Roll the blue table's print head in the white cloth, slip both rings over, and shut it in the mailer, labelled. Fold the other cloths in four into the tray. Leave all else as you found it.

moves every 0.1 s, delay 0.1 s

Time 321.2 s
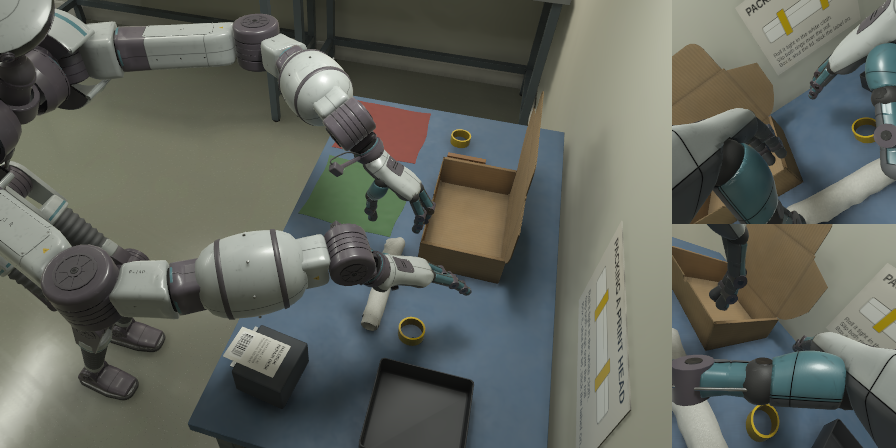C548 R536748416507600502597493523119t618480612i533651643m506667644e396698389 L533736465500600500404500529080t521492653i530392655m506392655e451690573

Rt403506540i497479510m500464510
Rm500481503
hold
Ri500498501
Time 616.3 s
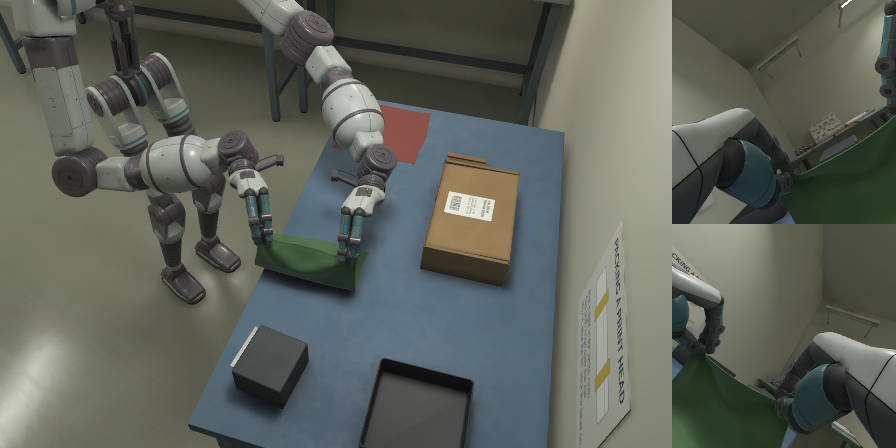C548 R459749463517565426515424437000t523558649i530575656m505570655e332758531 L508747450484565425513576563000t523441649i530426656m506431655e482705606

R506509519503500500500 L506509519503500500500
R506511518503500500500 L506511518
R506512518503500500500 L506512518503501499500
R505513517502500501500e504503508 L505514517
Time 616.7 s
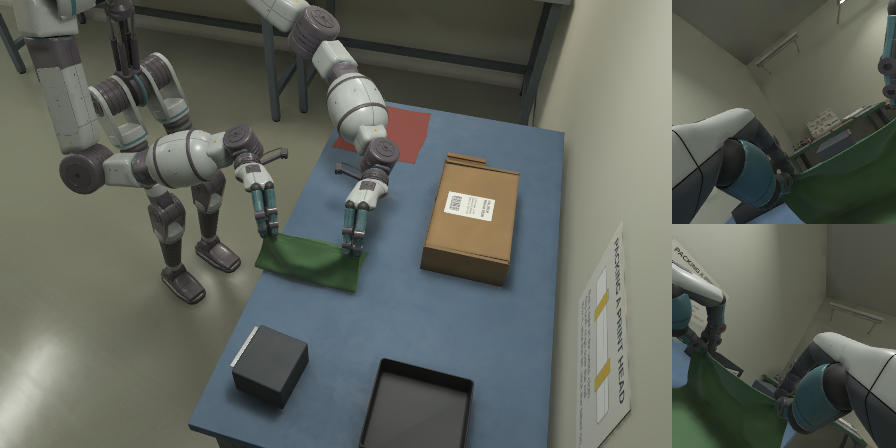C548 R461752471517568428515426434000t523558649i530575656m505570655e335761536 L511751457485567428513574566000t523441649i530426656m506431655e486706614

R505512517502500501500 L506512516502500499500
R505513514502500501500 L504514515502500500500
R505514513502500500500 L503513514503500500500
R504514512502500500500 L504513512
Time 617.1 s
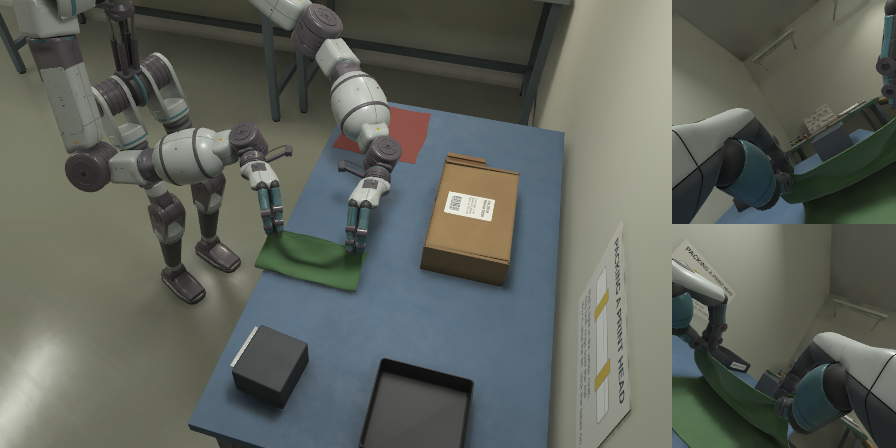C548 R463758477516570430516428432000t523558649i530575656m505570655e336762539 L513756464485570430514572568000t523441649i530426656m506431655e487707619

R504514512502500501500 L503513511502500500500
R503513511502500501500 L503514510502500500500
R503512509502500500500 L503512509502500499500
R502512507502500500500 L503512508502500499500
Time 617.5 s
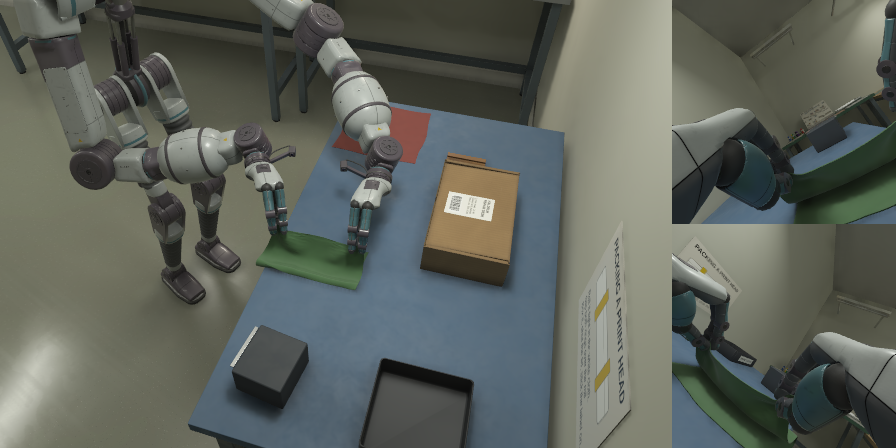C548 R464763482516572432516430430000t523558649i530575656m505570655e337763543 L514762468485572432514570570000t523441649i530426656m506431655e488708621

R502511506502500500500 L502512507502500499500
R502509505502500501500e501500501 L502510505502500500500
R502508504502500501500 L501509504502500500500
R501507502 L501506503
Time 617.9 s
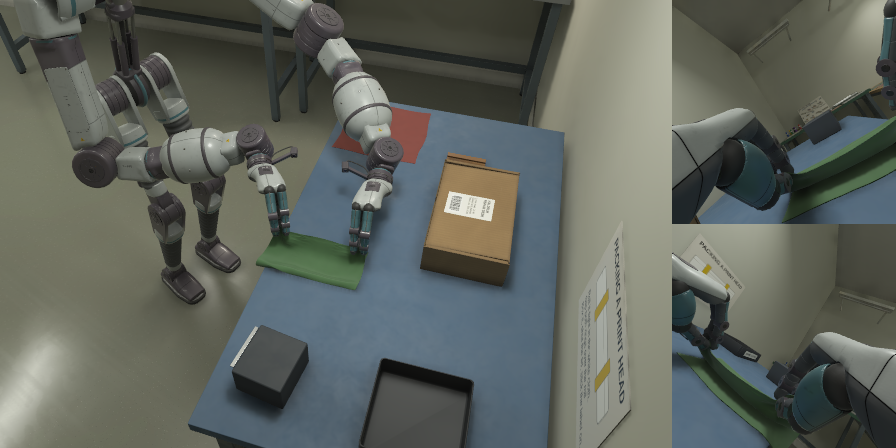C548 R465768484515573434517432428000t523558649i530575656m505570655e338763544 L515766471486574434515568572000t523441649i530426656m506431655e488709622

R501505503501500500500 L500504502
L500503501501500500500
hold
hold
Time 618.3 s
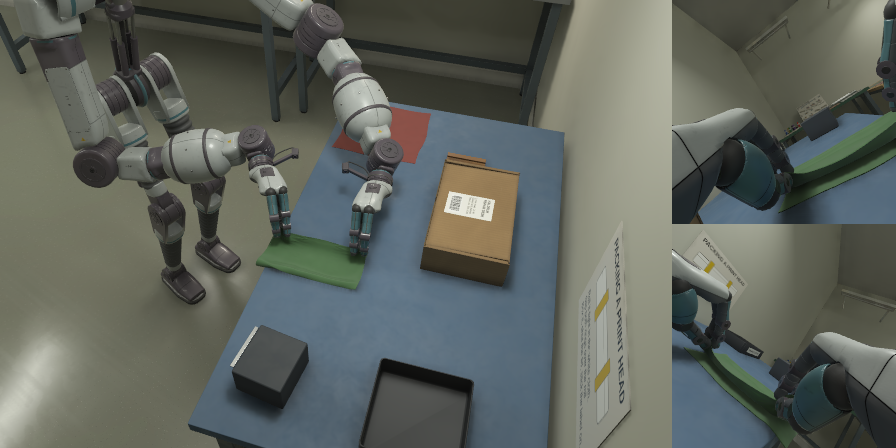C548 R465769485515574435517433428000t523558649i530575656m505570655e338763545 L515768472486574435515567573000t523441649i530426656m506431655e488709622

hold
L500500500
hold
R500500500 Lt498512504i499493500m500492499
hold
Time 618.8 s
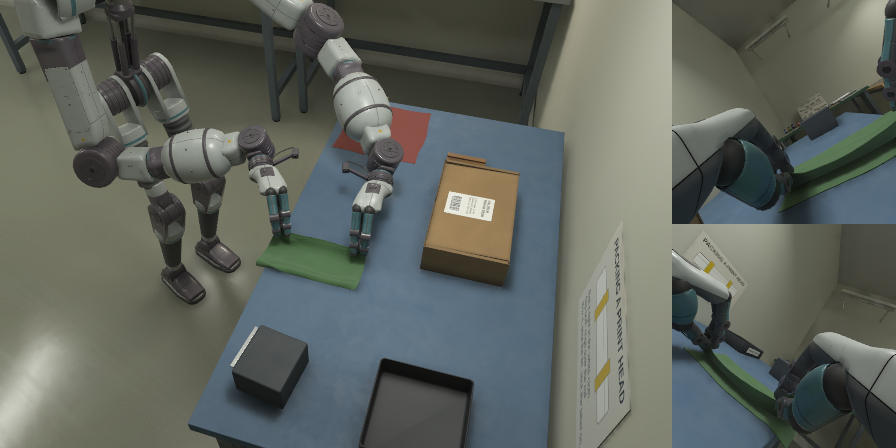C548 R465769485515574435517433428000t523558649i530575656m505570655e338763545 L515768472486575435515567573000t523442649i530424656m506430655e488709622

Lt498512504i499493500m500492499
Li500492500m500490501
Li500491500m500489501
Li500490500m500489501
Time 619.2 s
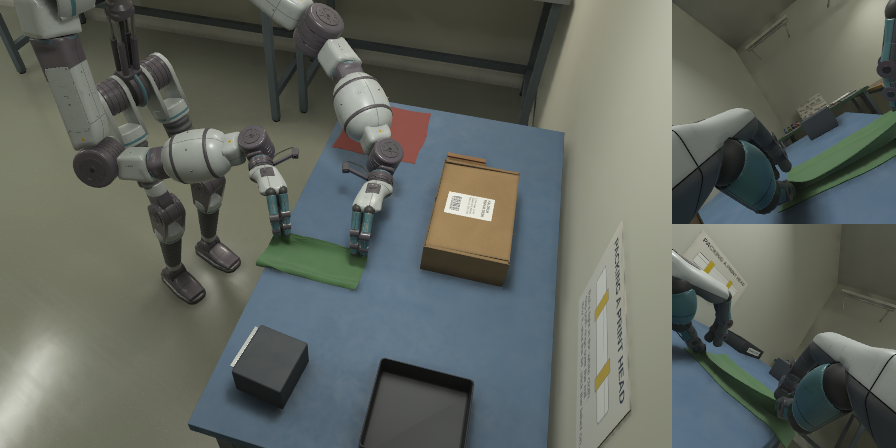C548 R465769485515574435517433428000t523558649i530575656m505570655e338763545 L515768472486575435515567573018t521454653i529414656m506416655e488709622

Li500489500m500489501
Li500489500m500488501
Li500488500m500488501
Li500488499m500489500
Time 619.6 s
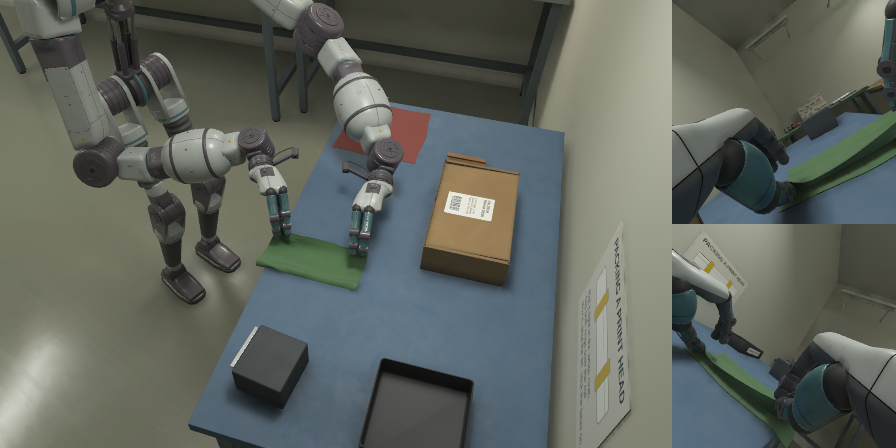C548 R465769485515574435517433428000t523558649i530575656m505570655e338763545 L515768472486575435515567573033t521454653i529400657m506402656e488709622

Li500489499m500489500
Li500490498m500489499
Lm500490499
Rt498488504i499507500m501508499
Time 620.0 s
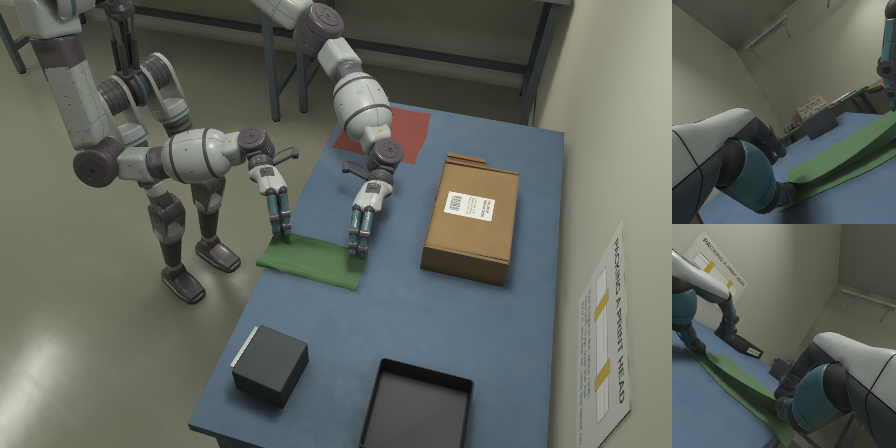C548 R465769485515574435517433428000t523558649i530575656m505570655e338763545 L515768472486575435515567573046t521454653i529387655m506388655e488709622

hold
Ri499507500m501508500
Ri500509500m500510501
Ri500509500m500511501
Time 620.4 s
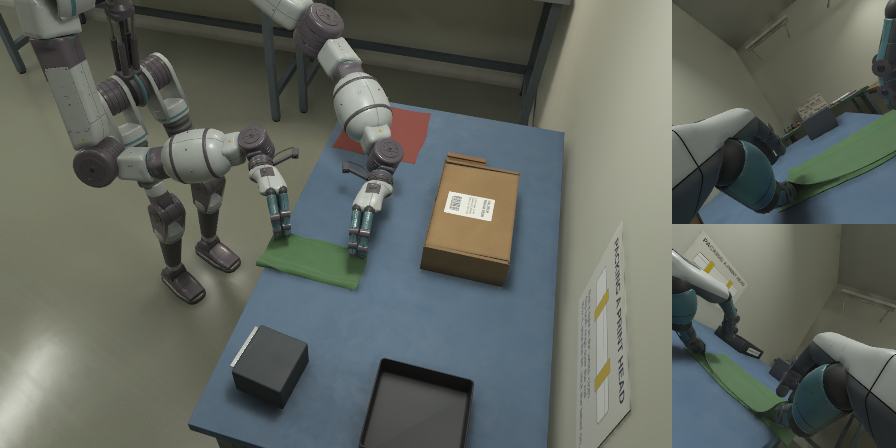C548 R465769485515574435517433428014t521547653i529583656m506580654e338763545 L515768472486575435515567573048t521454653i529386654m506385655e488709622

Ri500510500m500511501
Ri500512500m500511501
Ri500512500m500511501
Ri500512500m500511501
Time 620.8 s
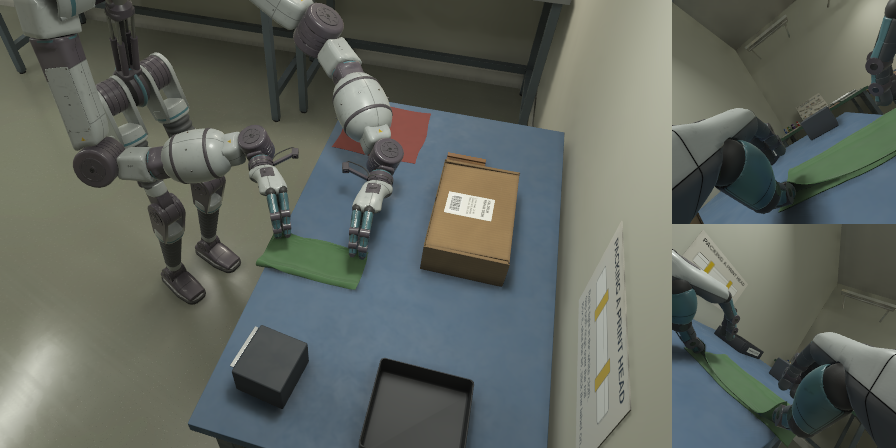C548 R465769485515574435517433428030t521546653i529598656m506594656e338763545 L515768472486575435515567573048t521454653i529386654m506385655e488709622

Ri500512499m500511500
Ri500511499m500511500
Ri500510499m500511499
Ri500506499m500510499
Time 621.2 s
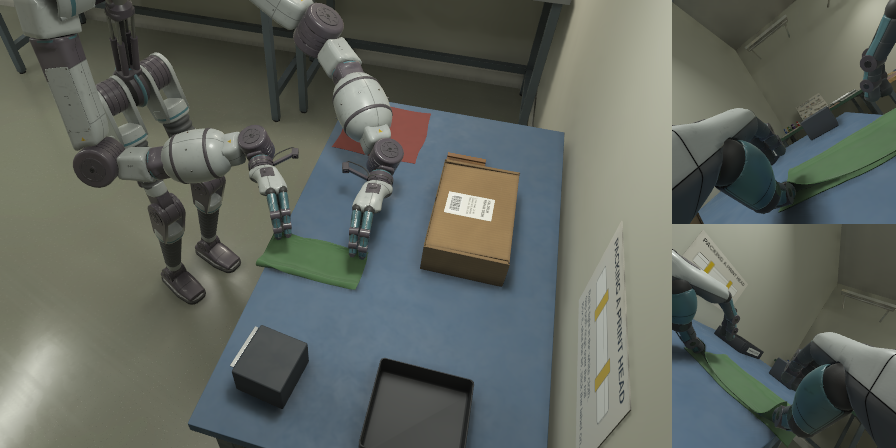C548 R465769485515574435517433428044t521546653i529612655m506608656e338763545 L515768472486575435515567573048t521454653i529386654m506385655e488709622

hold
L500500501
R501500502 L501500503
R501499505 L501499505
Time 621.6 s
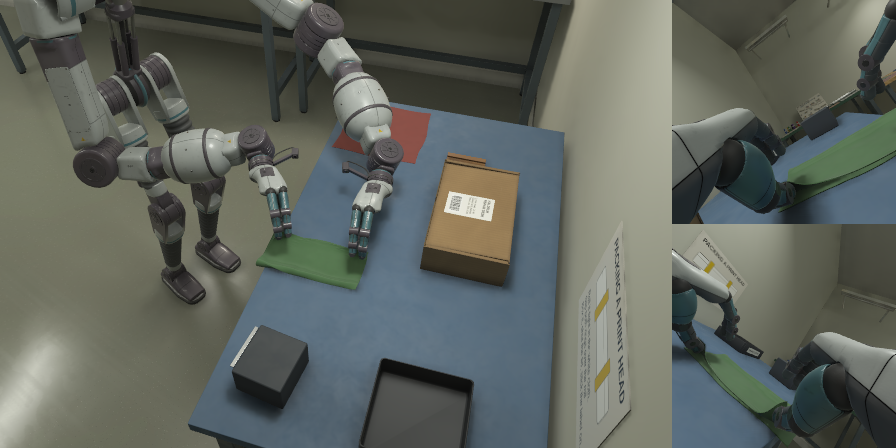C548 R465769485515574435517433428048t521546653i529615655m506615655e338763545 L515768472486575435515567573048t521454653i529386654m506385655e488709622

R502499508501500500500e502498496 L502499507
R503499509e502497491 L502499509
R503499508e503496489 L503499510501500500500
R503500509e503498494 L503500509
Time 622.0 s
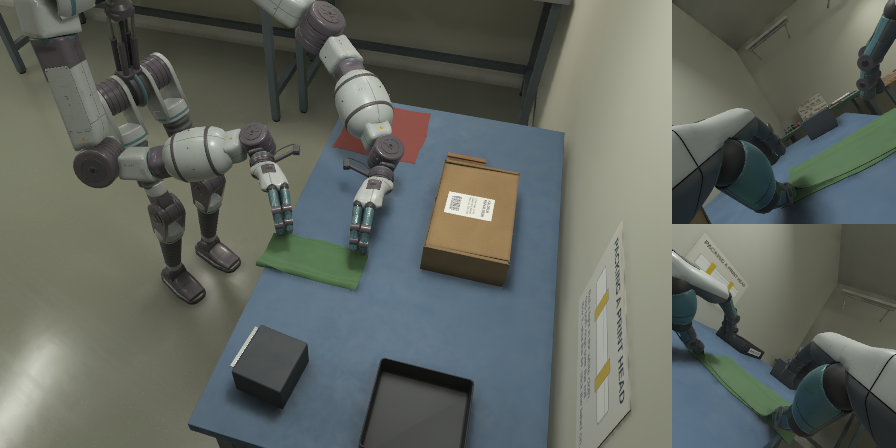C548 R466769489515575435517433427048t521546653i529615655m506615655e339762543 L516768476486575435515566573048t521454653i529386654m506385655e490708626

R503499509501500500500e503499499 L503498508
R502499508 L503499508
R502499507 L503500507
L501500504
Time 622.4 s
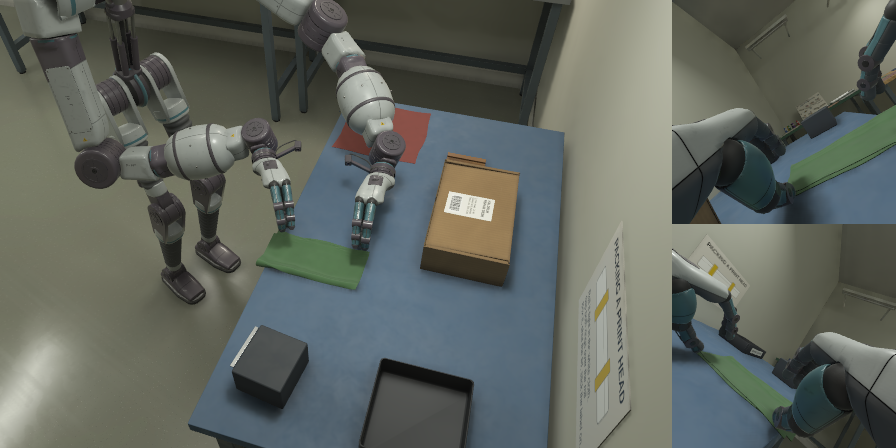C548 R467768492515575436517434427048t521546653i529615655m506615655e340762543 L517767479486575435515566574048t521454653i529386654m506385655e491708629

R501500502 L500499501
hold
L500500499501500499500
hold
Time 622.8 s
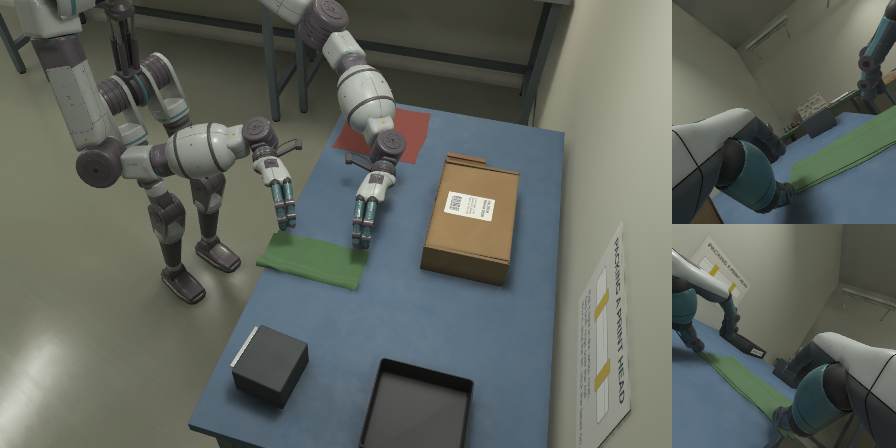C548 R468769492515575436517434427048t521546653i529615655m506615655e340762543 L517767479486575436515566574048t521454653i529386654m506385655e491708630

L500500500500500500500
hold
hold
hold
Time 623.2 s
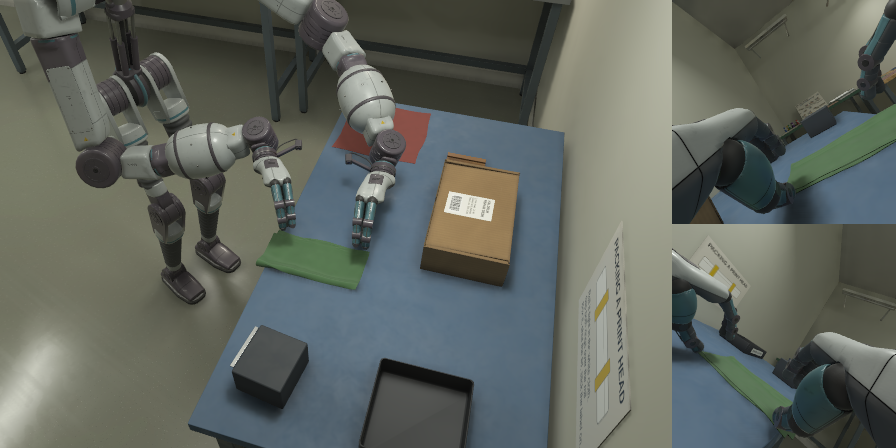C548 R468768492515575436517434427048t521546653i529615655m506615655e340762543 L517767479487575436515566574048t521454653i529386654m506385655e491708630

hold
L500499500
hold
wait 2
R500497502 L501497502
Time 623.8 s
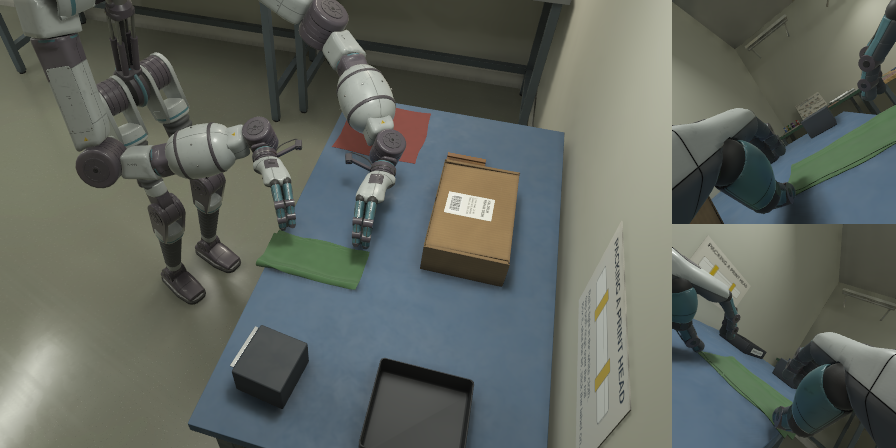C548 R468769492515575436517434427048t521546653i529615655m506615655e340762543 L517767479486575436515566574048t521454653i529386654m506385655e491707630

R501493504500499500500 L502493506500499500500
R502487507499497500500 L503487511499498500500
R502483510499496500500 L504484517499497500500
R503479514498496500500 L505479522498496500500
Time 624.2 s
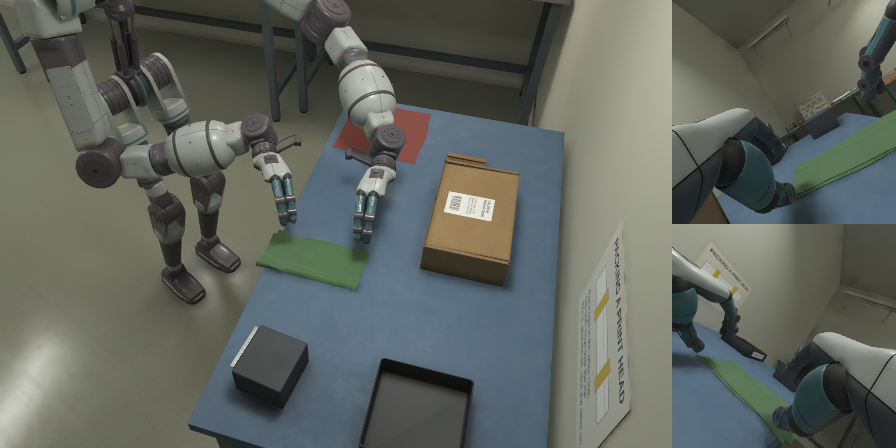C548 R468764495517575436519434428048t521546653i529615655m506615655e340762543 L518763483488575435513566574048t521454653i529386654m506385655e494706636

R504477517498495499500e500499496 L507476527498494500500
R505478520498492499500 L506478533498492501500
R505481521498490499500 L505481539498490501500
R506484524498487499500 L504484546498488500500
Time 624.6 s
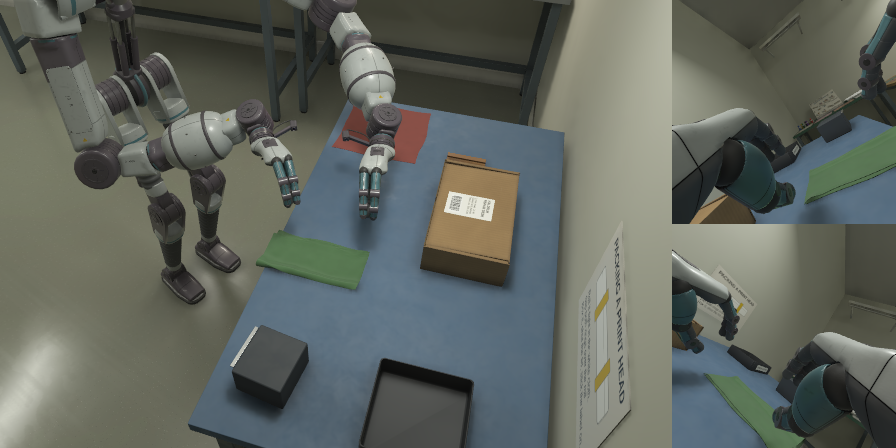C548 R471755502525573436525431432048t521546653i529615655m506615655e339762541 L521754495495573432505568573048t521454653i529386654m506385655e498704655

R507486526498486499500 L504485552497486499500
R507488529499484499500 L503488557498485499500
R508489529499483499500e487496486 L503490558498484500500
R508489528499483499500e487494483 L504489558498483500500
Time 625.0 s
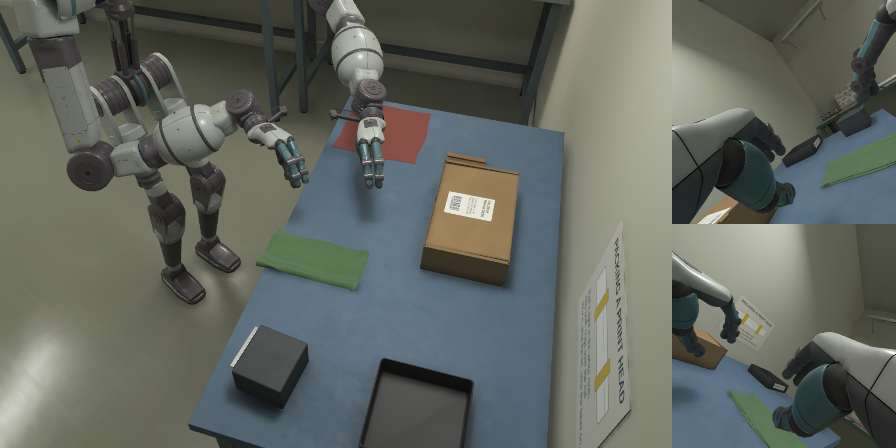C548 R474750514539571441538430440048t521546653i529615655m506615655e334761538 L523748517510572431491570571048t521454653i529386654m506385655e495707682

R508490527499483499500e489494483 L502491557498483500500
R508490528499483499500e490494484 L503490557497483499500
R508490528498483498500e491493483 L503491557498484499500
R508489528498483498500e493492482 L504491557498483499500
